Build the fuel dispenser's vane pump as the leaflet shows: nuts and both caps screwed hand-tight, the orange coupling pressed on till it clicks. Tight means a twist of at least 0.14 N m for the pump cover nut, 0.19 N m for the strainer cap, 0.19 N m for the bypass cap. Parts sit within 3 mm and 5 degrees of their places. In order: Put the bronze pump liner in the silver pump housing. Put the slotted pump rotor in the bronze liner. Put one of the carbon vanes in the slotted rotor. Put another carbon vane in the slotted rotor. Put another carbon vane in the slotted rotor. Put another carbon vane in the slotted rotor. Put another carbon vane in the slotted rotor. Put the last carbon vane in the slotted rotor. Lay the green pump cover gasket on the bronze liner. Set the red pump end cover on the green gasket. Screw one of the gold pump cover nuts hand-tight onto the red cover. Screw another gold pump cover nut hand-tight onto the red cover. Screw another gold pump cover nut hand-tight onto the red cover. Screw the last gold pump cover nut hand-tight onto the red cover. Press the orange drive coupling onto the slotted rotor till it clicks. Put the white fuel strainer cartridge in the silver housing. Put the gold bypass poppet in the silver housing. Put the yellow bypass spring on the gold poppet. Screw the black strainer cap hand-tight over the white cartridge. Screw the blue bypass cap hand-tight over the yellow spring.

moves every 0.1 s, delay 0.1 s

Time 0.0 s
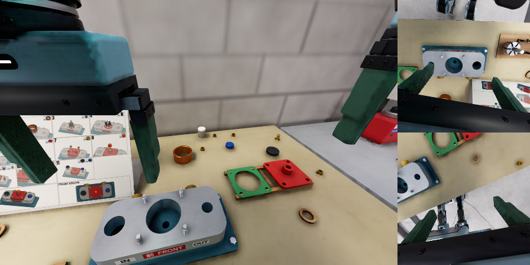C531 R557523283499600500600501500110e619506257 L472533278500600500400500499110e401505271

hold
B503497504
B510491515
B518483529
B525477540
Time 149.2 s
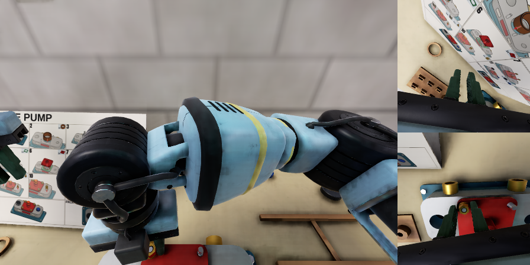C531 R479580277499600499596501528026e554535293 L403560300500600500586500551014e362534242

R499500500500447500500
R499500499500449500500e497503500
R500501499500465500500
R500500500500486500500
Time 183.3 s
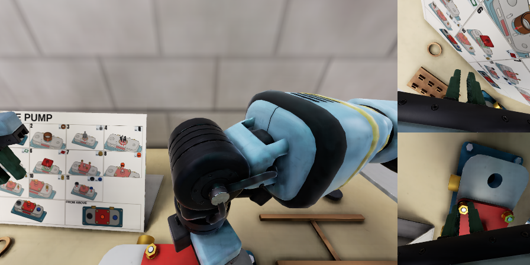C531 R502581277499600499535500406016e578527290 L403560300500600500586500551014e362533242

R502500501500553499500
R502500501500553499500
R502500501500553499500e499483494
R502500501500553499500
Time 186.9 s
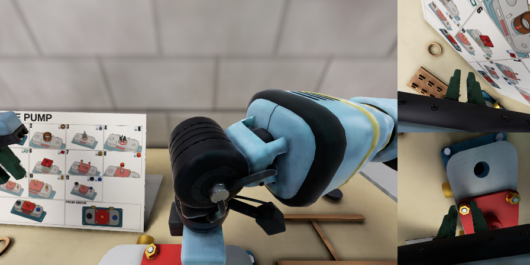C531 R502580277499600499509499400026e578526290 L403560300500600500586500551014e362533242

R500500500501450500500e500506502
R500500500500451500500
R500500500500451500500
R500501500500450500500
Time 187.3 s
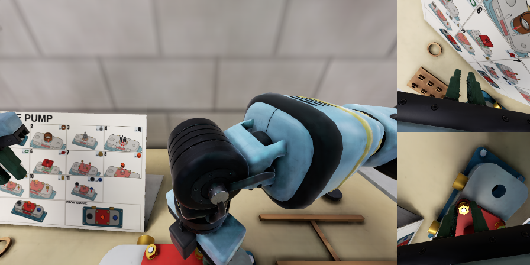C531 R502581277499600499575500434026e578529291 L403561300500600500586500551014e362534242

R500500500500450500500e498509502
R500500499500450500500
R500500500500458500500
R500500500500477500500
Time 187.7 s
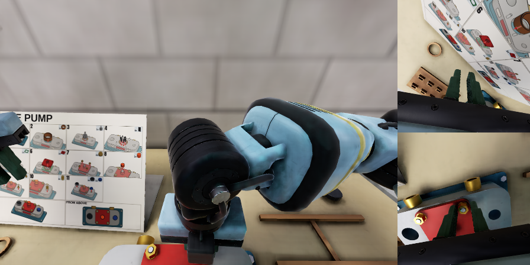C531 R502581277499600499600501502026e577534292 L403561300500600500586500551014e362534242

R500500500
hold
R500500500500500500474
R500500500
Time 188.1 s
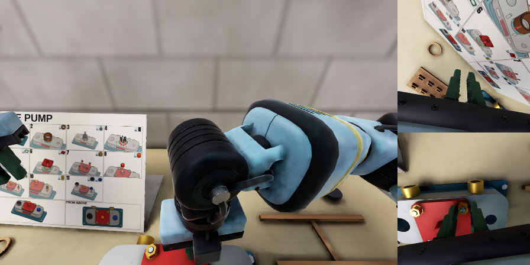C531 R502581277499600499599501515026e577536293 L403561300500600500586500551014e362534242

hold
hold
R501500500500509500500
R501500500500530500500e500492498
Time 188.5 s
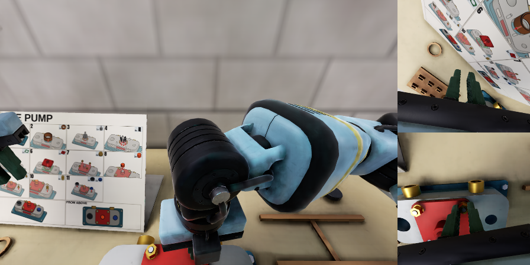C531 R502581277499600499599501513016e577536293 L403561300500600500586500551014e362534242

R501500500500547500500
R501500500500554500500e503487497
R501500500500555500500
R501500500499554500500
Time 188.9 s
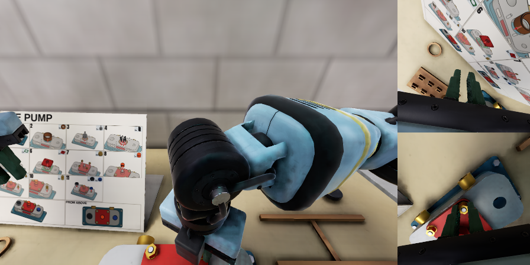C531 R502581277499600500584501446016e578531292 L403560300500600500586500551014e362533242

R501500500499554500500e502486496
R501500500500554500500
R501500501500554499500
R501500501500555499500
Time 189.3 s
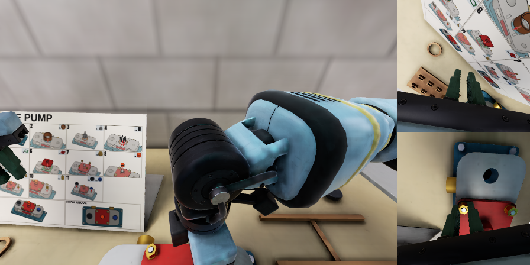C531 R502581277499600499519499402016e578526290 L403560300500600500586500551014e362533242

R501500501500554500500e499486495
R501500501500554500500
R501500501500555500500e500484494
R501500501500555500500
